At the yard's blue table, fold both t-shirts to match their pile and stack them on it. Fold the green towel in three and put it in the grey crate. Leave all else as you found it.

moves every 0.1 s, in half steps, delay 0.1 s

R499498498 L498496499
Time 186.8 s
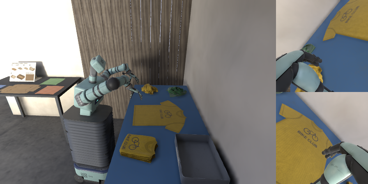C525 R493665572500600500598500480081t513490603i518589604m503590605e454602506 L485666675500600500402500520080t513510603i518411604m503411605e404649716

R498502493t500506501i500494501m500494500 L499502489t500494501i500506501m500506500
R495510486500498500500t500511501i500489501m500488500 L500510477500498500500t500489501i500511501m500512500
R496522476500496500500t500511501i500488501m500488500 L504518462500496500500t500489501i500512501m500512500
R496530468500496500500t500512500i500489500m500488500 L505526450500496500500t500488500i500511500m500512500
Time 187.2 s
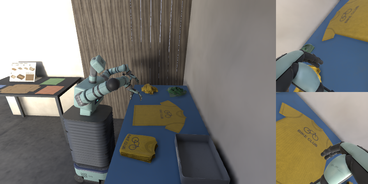C525 R492666571500600500598500480076t513495604i518583605m503584605e454603505 L486668673500600500402500520076t513505604i518417605m503416605e405649716

R497532466500496500500t500511500i500489500m500488500 L507530444500496500500t500489500i500511500m500512500
R497534466500496500500t500511500i500489500m500489500 L507532444501496498500t500489500i500511500m500511500
R497534466500496500500t500506500i500497500m500498500 L505532443501496498500t500494500i500503500m500502500
R497534466500494500500t501519498i500489499m500494499 L505532443498496499500t501481498i500511499m500506499
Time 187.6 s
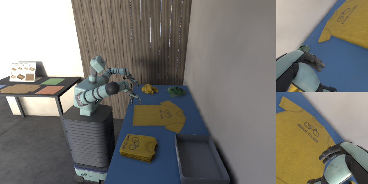C525 R492675563500600500599500484046t513510605i518568606m503568605e454607498 L488676660500600500401500516046t513490605i518432606m504432605e412644716

R495534465t500503500i500498500m500498500 L507532444498496499500t500497500i500502500m500502500
R497534466501496498500t501512498i500490498m500493499 L508530442500496500500t500490498i500509498m500506499
R497534464501496498500t500494500i500503500m500499500 L508530442500494500500t499506500i500497500m500501500
R497532464500494500500 L507530444
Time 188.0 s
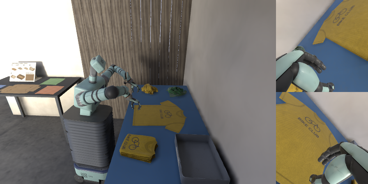C525 R492683556500600500599500488030t513520604i518561605m503564605e454611491 L490684647500600500401500512031t513481604i518439605m504435605e424634713

R497534466t499493501 L507530444499496498500
R495534465500496500500 L507530444499494498500
R497534466500494500500 L505532443500494500500m500499500
R497534466500494500500 L505532443
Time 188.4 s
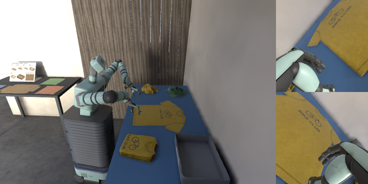C525 R492691550500600500600500491039t513513604i518565605m503565605e452616485 L492691637500600500400500509039t512486604i518435605m504435605e441614700

R497534464500496500500 L507532444498496499500e575474415
R497534466500496500500 L507532444498494499500e569502428
R495528472500496500500 L505526452e556514441
R495520480 L504518464498498499500e538516461
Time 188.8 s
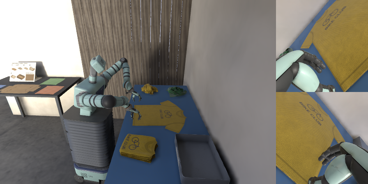C525 R491699542500600500600500495040t513513605i518566605m503565605e449622479 L494699624500600501400500505040t512487604i518434605m504434605e458607681

R497508489 L499508479e522516481
R497502495 L498502493
hold
L498498501500500500500
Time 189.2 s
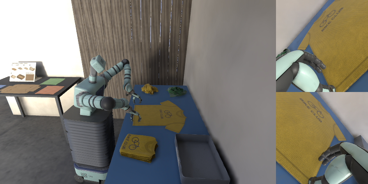C525 R491702539500600500600500496040t513513605i518566605m503565605e448623476 L494702619500600500400500504040t512487604i518434605m504434605e463609676

hold
hold
L498494499
R498494501
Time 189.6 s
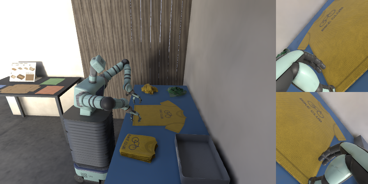C525 R491702539500600500600500496040t513513605i518566605m503565605e448624476 L494702619500600500400500504040t512487604i518434605m504434605e463609676

L496494501
hold
L498496499
hold
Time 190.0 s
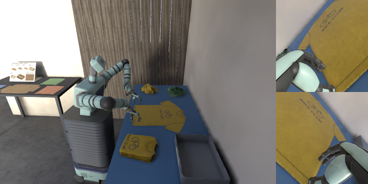C525 R491702539500600500600500496040t513513605i518566605m503565605e448623476 L494702619500600500400500504040t512487604i518434605m504434605e463609676

R498494499 L500494500500502500500
R498486499 L504488499500508500500
R496478499 L508478500500516500500
R496468499 L515466500500524500500
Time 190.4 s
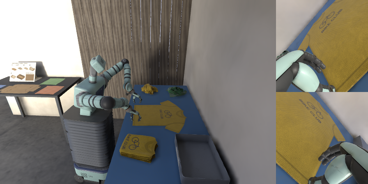C525 R491700539500600500600500496040t513513605i518566605m503565605e448623476 L495700619500600500400500509040t512487604i518434605m504434605e462609677

R498462499 L517462498500528500500
R498468501 L515468500501524498500
R498478499 L510478501501516498500
L504488499500508500500
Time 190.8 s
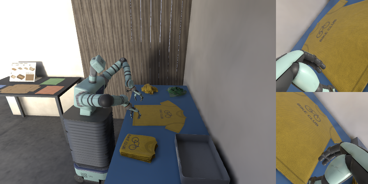C525 R491694539500600500600500496040t513513605i518566605m503565605e446618476 L499694619500600500404500527040t512487604i518434605m504434605e457607683

R498494499
R498496499
hold
hold
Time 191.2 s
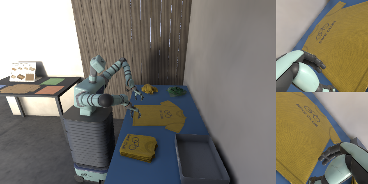C525 R491693539500600500600500496040t513513605i518566605m503565605e445618475 L499693619500600500404500529040t512487604i518434605m504434605e456607684

hold
L498496501
L502494507501498498500
L505488518503496497500
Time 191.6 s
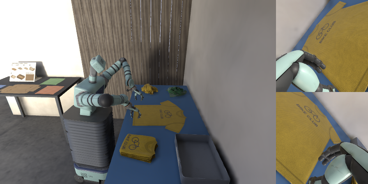C525 R491693539500600500600500496040t513513605i518566605m503565605e445618475 L499693619500600500404500528040t512487604i518434605m504434605e456607684

L511484530504494495500e485492510
L514480541504490493500e478488511
L517476550505486491500e473488515
L517472559505484489500e469492523
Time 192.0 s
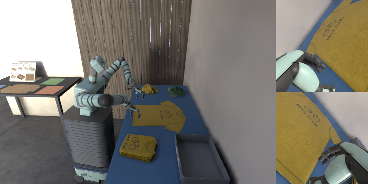C525 R491693539500600500600500496040t513513605i518566605m503565605e445618475 L502690627504600503403504523040t512487604i518434605m504434605e452606687

L516470564505482489500e467496524
L513472568503480490500e464500525
L509476567502480492500e463508529
L507482560500482494500e464514532
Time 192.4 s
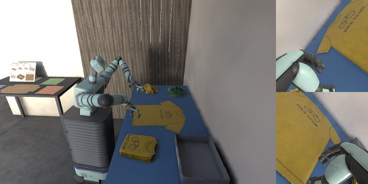C525 R491693539500600500600500496040t513513605i518566605m503565605e445618475 L506685639511599505401510511040t512487604i518434605m504434605e443606694

L500490552495482495500e469522531
L495496540492484498500e475530531
L493504525492488500500e484538529
L492512508491492502500e495550526
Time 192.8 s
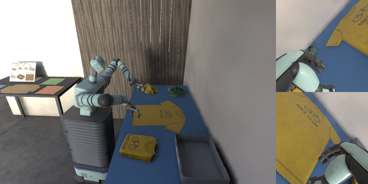C525 R491693539500600500600500496040t513513605i518566605m503565605e445618475 L508683651513599502401513496040t512487604i518434605m504434605e436611702

L492520490491498504500e508560523
L491524471490504506500e520562518
L491524456490508508500e530560510
L491520444492512508500e542552499
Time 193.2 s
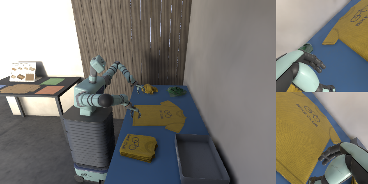C525 R491693539500600500600500496040t513513605i518566605m503565605e445618475 L506689647510599494401509495040t512487604i518434605m504434605e437622706

L488516437496516507500e548540490
L487512434500520506500e552528483
L486510436503520505500e554522477
L485506442503520505500e548514476
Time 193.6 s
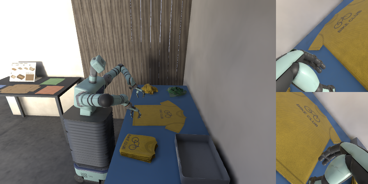C525 R491693539500600500600500496040t513513605i518566605m503565605e445618475 L504693633503600491400504508040t512487604i518434605m504434605e446630705

Re501502498 L485504448505520504500e544504477
L487500457506518502500e538500475
L487498465508514500500e535496478
Re502498501 L489498472508512500500e529492479
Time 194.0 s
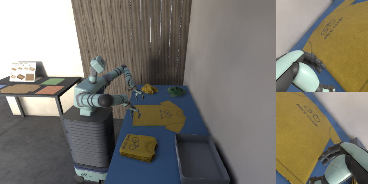C525 R491693539500600500600500496040t513513605i518566605m503565605e445618475 L501694623500600496402501522040t512487604i518434605m504434605e456631700

L491500481506510500500e523494484
L494498486504506501500e515496492
Re499506496 L496494493502504501500e508496494
Le505500497
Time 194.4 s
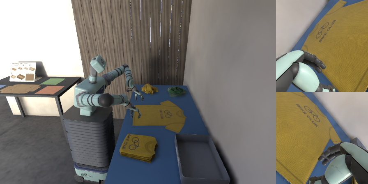C525 R491693539500600500600500496040t513513605i518566605m503565605e445617476 L500695619500600500404500528040t512487604i518434605m504434605e460630696

hold
hold
hold
hold
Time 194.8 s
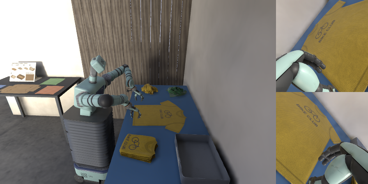C525 R491693539500600500600500496040t513513605i518566605m503565605e445618475 L499695619500600500404500529040t512487604i518434605m504434605e460629696

R495500503504500501500
R492502508509504505500e501502498
R485506517518510511500e502502501
R478510527526516518500e504506501
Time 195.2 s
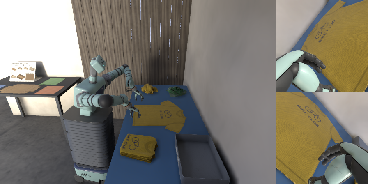C525 R490694541497600505600503493040t513513605i518566605m503565605e445619475 L499695619500600500404500529040t512487604i518434605m504434605e460629696

R472510536537522525500e503506503
R467508545545530531500e502510499
R462502554552536539500e504512501
R460496562558544547500e504516499
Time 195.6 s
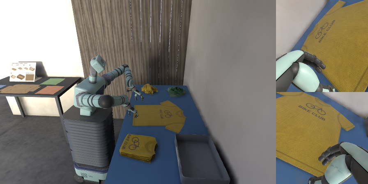C525 R484696549484594531595523481040t513513605i518566605m503565605e446620475 L499695619500600500404500529040t512487604i518434605m504434605e460629696

R465486569564554553500e504516499
R471472575569564560500e504514499
R481458576572572571500e505518497
R495446571575580581500e506518502
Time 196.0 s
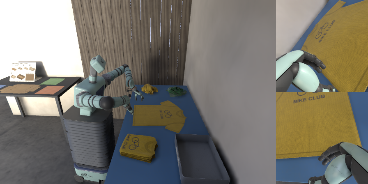C525 R477691568478551583559575470040t513513605i518566605m503565605e447622475 L499695619500600500404500529040t512487604i518434605m504434605e460629696

R514436562578586588500e503518497
R532430550579590596500e503520497
R549432534580592603500e504526495
R562434515581592607500
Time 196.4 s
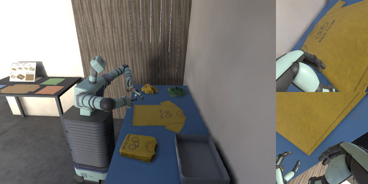C525 R484675581528494596484598511040t513513605i518566605m503565605e448625475 L499695619500600500404500529040t512487604i518434605m504434605e460629696

R568444494582590609500
R569458475582588609500
R564474462583588608500
R557492449582586603500
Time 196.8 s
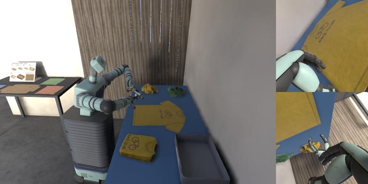C525 R501665577588498548456537582040t513513605i518566605m503565605e448628475 L499695619500600500404500529040t512487604i518434605m504434605e460629696

R545512440577584598500e496526491
R531528434572582592500e496516493
R516538434568582585500e496516493
R501546434559580578500e496518493
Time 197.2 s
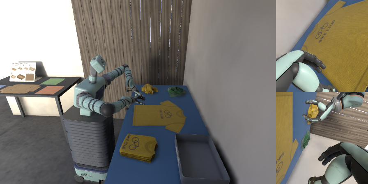C525 R510670565589546506507473596040t513513605i518566605m503565605e447633472 L499695619500600500404500529040t512487604i518434605m504434605e460629696

R486548438551576572500e496516493
R474550443544572566500e497514495
R466546451536566558500
R460542456528560549500
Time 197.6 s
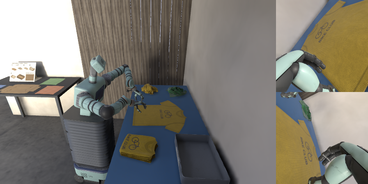C525 R506684549544590494579465551040t513513605i518566605m503565605e446637471 L499695619500600500404500529040t512487604i518434605m504434605e460629696

R459534462521554543500
R461528469515546537500e500510500
R463522475510538532500e500512500
R468516481508530525500e500508500
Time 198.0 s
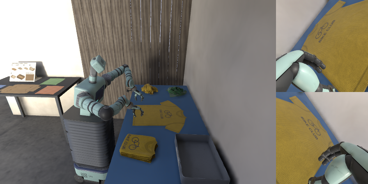C525 R496692542512599498599488512040t513513605i518566605m503565605e445638470 L499695619500600500404500529040t512487604i518434605m504434605e460629696

R475508485504522518500e500504500
R482504489501516511500
R491500495501508504500
hold
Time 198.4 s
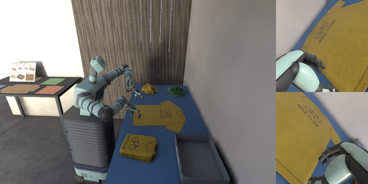C525 R491695539501600500600499496040t513513605i518566605m503565605e445639469 L499695619500600500404500529040t512487604i518434605m504434605e460629696

R498498499
hold
hold
R498510499 L490510497
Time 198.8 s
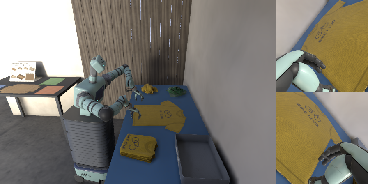C525 R491695539500600500600500496040t513513605i518566605m503565605e445639469 L499695619500600500404500529040t512487604i518434605m504434605e460629696

R498524499 L484524498
R498534499 L480534499
R498538501 L478538498
R496536501 L482534497
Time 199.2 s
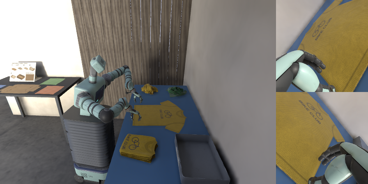C525 R491701539500600500600500496040t513513605i518566605m503565605e445643470 L496701619500600500404500529040t512487604i518434605m504434605e461632696

R498528499500500500500 L488528499
R498520499 L494522498
R496516499 L496516499
R498512499 L498512499
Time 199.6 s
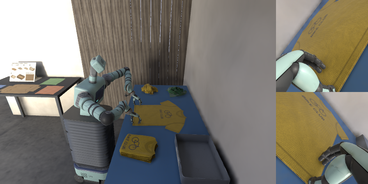C525 R491707539500600500600500496040t513513605i518566605m503565605e445648470 L494707619500600500404500529040t512487604i518434605m504434605e463637695

R498510499 L498508499
L498504499
R498500499
hold
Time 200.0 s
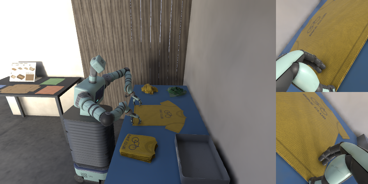C525 R491709539500600500600500496040t512513605i518566605m503565605e445649470 L494709619500600500404500529040t512487604i518434605m504434605e463638695

hold
Rt501504500i500497500m500498500 Lt501497500i500503500m500502500
Rt500506500i500495500m500496500 Lt501495500i500505500m500504500
hold
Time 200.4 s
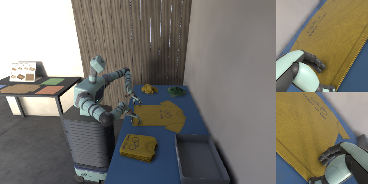C525 R491709539500600500600500496038t512514605i518565605m503564605e445650470 L494709619500600500404500529038t512486604i518435605m504435605e463638695

Rt500506500i500495500m500496500 Li500505500m500504500
Rt500505500i500495500m500496500 Lt500496500i500505500m500504500
Rt501505500i500495500m500496500 Li500505500m500504500
Rt501505500i500495500m500496500 Li500505500m500504500
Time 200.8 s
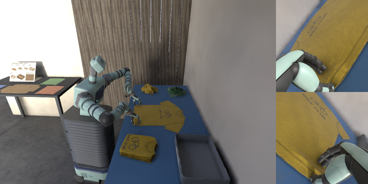C525 R491709539500600500600500496028t512519605i518560605m504559605e445650470 L494709619500600500404500529029t513482604i518440605m504440605e464638695

Rt500505500i500495500m500496501 Lt500496500i500505500m500504500
Rt500505500i500495500m500496501 Li500505500m500504500
Rt500505500i500494500m500495500 Li500506500m500504501
Rt500505500i500494500m500494500 Lt500496501i500506500m500504501
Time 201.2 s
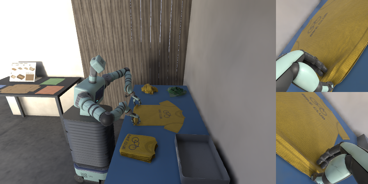C525 R491709539500600500600500496019t512523605i518555606m504555606e445650470 L494709619500600500404500529022t513479604i518445606m504444605e464638695

Rt500506500i500494500m500494500 Lt500496500i500506499m500504500
Rt500506500i500494500m500495500 Lt500495500i500507500m500506500
Rt500507500i500493500m500494500 Lt500494500i500506500m500505500
Rt500507499i500493499m500494499 Li500505500m500505500
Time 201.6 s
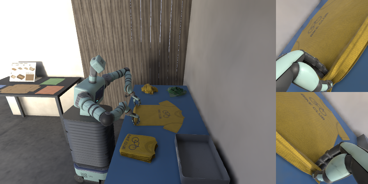C525 R491709539500600500600500496010t512527605i518549606m504549606e445650470 L494709619500600500404500529014t513476605i518451605m504449605e464638695

Rt500508499i500492498m500494499 Lt500494500i500507499m500506500
Rt500504499i500492498m500494499 Lt500493500i500507499m500506500
Rm500494499 Lt500493500i500507499m500506500
Rm500494499 Lt500492499i500506498m500506499
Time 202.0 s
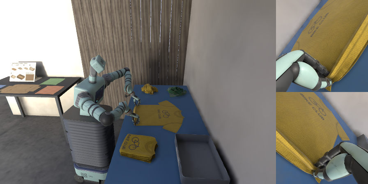C525 R491709539500600500600500496002t512530606i518544606m503545606e445650470 L494709619500600500404500529004t513472605i518456606m504455606e464638695

Rt501511497i499495498m500496498 Lt500497499m500507499
Rt503526490i497486494m501492496 Lt501481494i498511496m500506497
Rt505538481i496478488m501488493 Lt503467485i496519490m501510494
Rt506540477i496475486m501487492 Lt505457476i496524485m501513491
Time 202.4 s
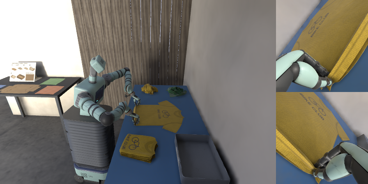C525 R491709539500600500600500496000t512531605i520542605m504543606e445650470 L494709619500600500404500529000t513471606i518459605m503459606e464638695

Rt506539477m501486492
Rt506539477i495475485 Lt505459476
Ri496475485 Li496526484
hold
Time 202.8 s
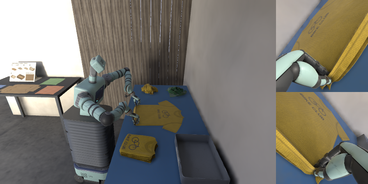C525 R491709539500600500600500496000t511532605i518542605m503542606e445650470 L494709619500600500404500529000t513469606i518458605m504459605e464638695

hold
hold
R499502498
hold
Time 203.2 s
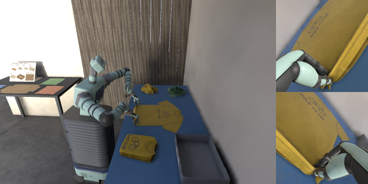C525 R491709539500600500600500496000t511532605i518542605m502542606e445650470 L494709619500600500404500529000t513469606i518458605m504459605e463638695

hold
hold
hold
hold
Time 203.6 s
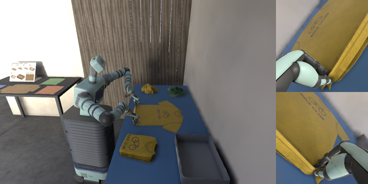C525 R491709539500600500600500496000t511532605i518542605m502542606e445650470 L494709619500600500404500529000t513469606i518458605m504459605e464638695

hold
R505490497 L504490499
R509476496 L510476501
R515460498 L516460500
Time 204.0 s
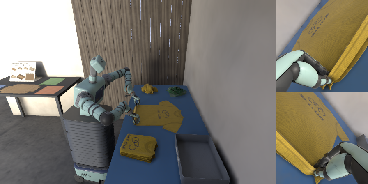C525 R492708539500600500600500496000t511532605i518541605m502542606e445649470 L495708619500600500404500529000t513469606i518458605m504460605e463638695

R519448499 L517448498
R518446501 L519446499
R519446499 L519446499
R521446498 L521446499
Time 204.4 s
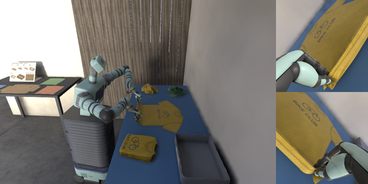C525 R497698539500600500600500496000t511533605i518541605m502542606e446643471 L500697618500600500404500529000t513469606i518458605m504460605e462632695

R519450499 L521448499
R515458500 L515458498
R509470498 L509472498
R504484499 L504484499
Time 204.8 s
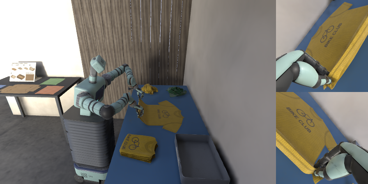C525 R501688539500600500600500496000t511533605i518541605m502542606e446637471 L504688618500600500404500529000t513469606i518458605m504460605e461628695

hold
hold
hold
hold
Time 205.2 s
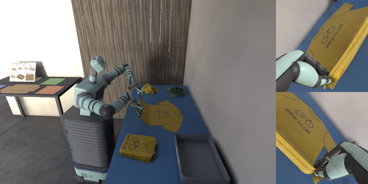C525 R501687539500600500600500496000t511533605i518541605m502542606e446636472 L504687618500600500404500529000t513469606i518458605m504460605e461627695

R496498499
L496500499
R497498497
hold
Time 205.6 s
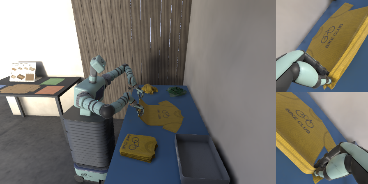C525 R501687539500600500600500496000t511533605i518541605m502542606e446636472 L504687618500600500404500529000t513469606i518458605m504460605e461627695

R498498499
hold
hold
hold
